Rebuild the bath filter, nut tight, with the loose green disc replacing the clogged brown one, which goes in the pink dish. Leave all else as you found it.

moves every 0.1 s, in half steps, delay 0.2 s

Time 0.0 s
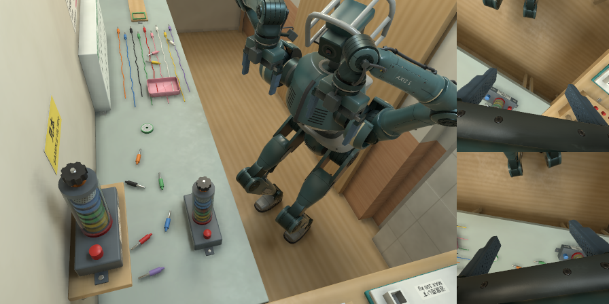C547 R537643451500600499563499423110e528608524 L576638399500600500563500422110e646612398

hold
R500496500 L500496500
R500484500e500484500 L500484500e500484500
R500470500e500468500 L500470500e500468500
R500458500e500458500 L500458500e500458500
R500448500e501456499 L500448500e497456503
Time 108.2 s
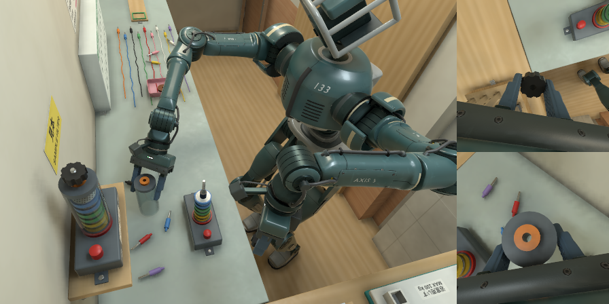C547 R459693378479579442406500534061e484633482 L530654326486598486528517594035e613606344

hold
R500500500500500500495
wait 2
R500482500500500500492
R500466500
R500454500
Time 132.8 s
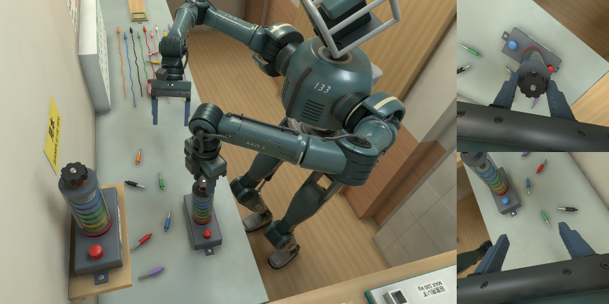C547 R473666423501580440400500498080e484627530 L500668372500600500566500425045e573616354

L500500500502388500500e501482508
L500500500500388500500
L500498502500388500500
L500500500500390502500e503484508
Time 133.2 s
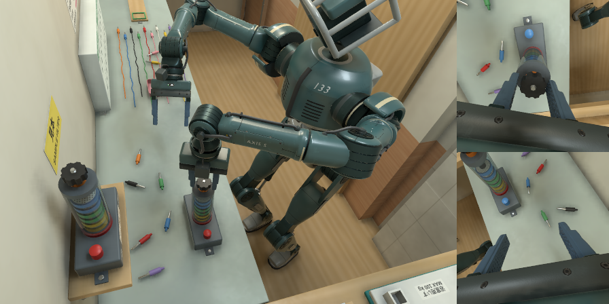C547 R473666423501580440400500498080e484627530 L500668372500600500600500499045e574613356

L500500498500388502500
L500500500500396500500
L500500500500436500500e499488508
L498500500500476500500
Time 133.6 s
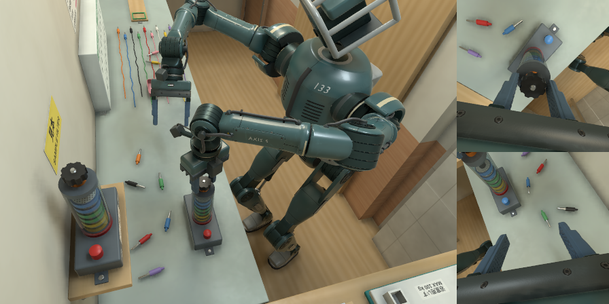C547 R473666423501580440400500498080e484627530 L500668372500600500569500572045e574609358

L500500502
L500500500500500500460
L500500500500502500460
L500500500500502500460
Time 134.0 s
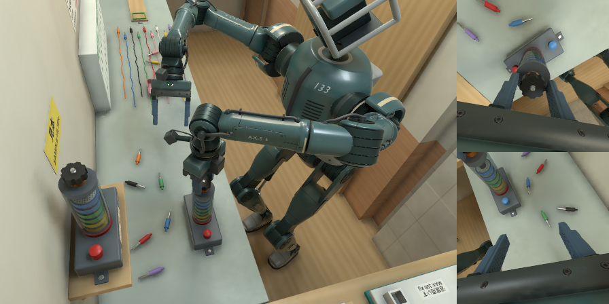C547 R473666423501580440400500498080e484627530 L500668372500600500553500585045e574608359

L500500500500500500490
L500500500500508500490
L500500500500546500490
L500500500500588500500e499512492
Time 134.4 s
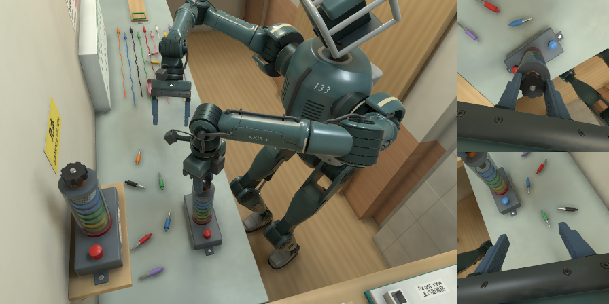C547 R473666423501580440400500498080e484627530 L500668372500600500554500584036e574608359

L500500500500608500500
L500500500500610500500
L500500500500610500500e497516492
L500500498500612500500
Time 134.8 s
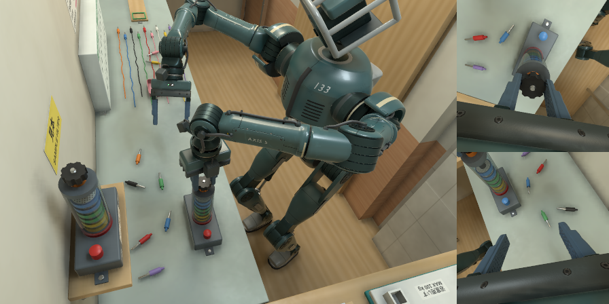C547 R473666423501580440400500498080e484627530 L500668372500600500594500535036e574610357

L500500498498612500500
L498500498498612500500e497512495
L498500500500612498500
L498502500498612498500
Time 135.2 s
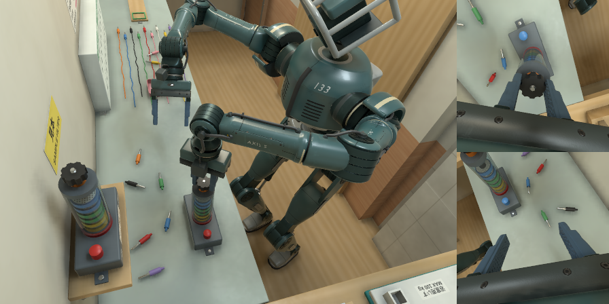C547 R473666423501580440400500498080e484627530 L500668372499600500589501454036e574614355

L498502500498612500500e496510497
L498502500498610500500
L498502500498610500500
L498502500498612500500e496510497
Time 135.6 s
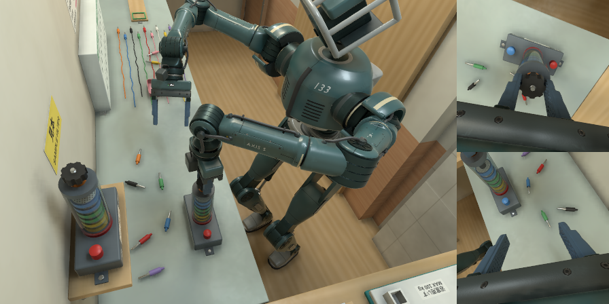C547 R473666423501580440400500498080e484627530 L500668372500600500526500403036e573617354

L498502500498612500500
L498502500498612500500
L498502502500612500500e496508499
L498502502500610500500
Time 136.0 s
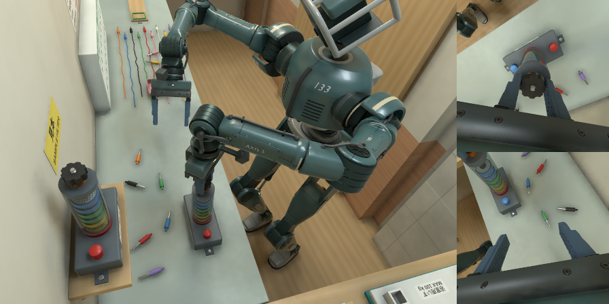C547 R473666423501580440400500498080e484627530 L500668372500600500445500416036e573620353

L498502502500612500500
L498502502500612500500e496510499
L500502502500612500500
L500502502500614500500
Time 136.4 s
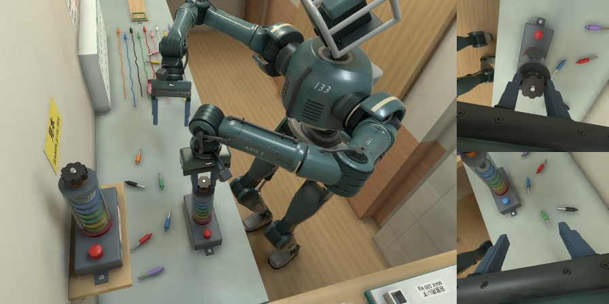C547 R473666423501580440400500498080e484627530 L500668372500600500401500483036e572622352

L500502502500612500500e496506499
L500502502500612500500
L500502502500612500500
L502502502500612500500e496506499
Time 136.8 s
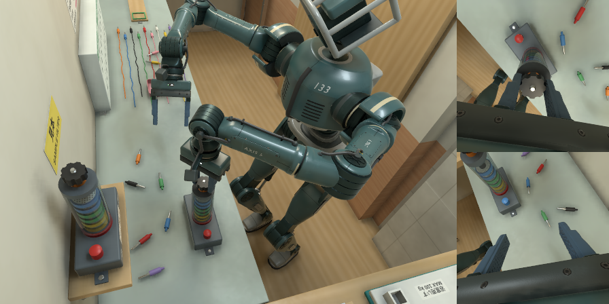C547 R473666423501580440400500498080e484627530 L500668372500600500422500562036e572624352

L502502500500612500500
L502502500500604498500
L502502500498566500500
hold
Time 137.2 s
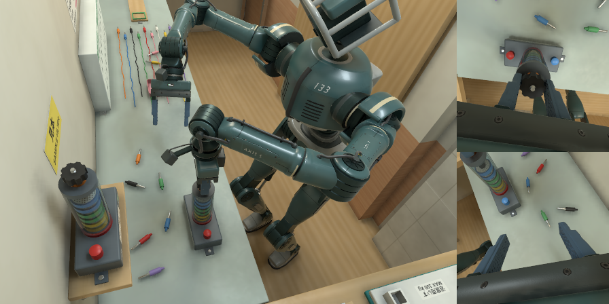C547 R473666423501580440400500498080e484627530 L500668372500600500493500600036e571626351

hold
hold
L502502500498500500510
L500502500498500500509
hold
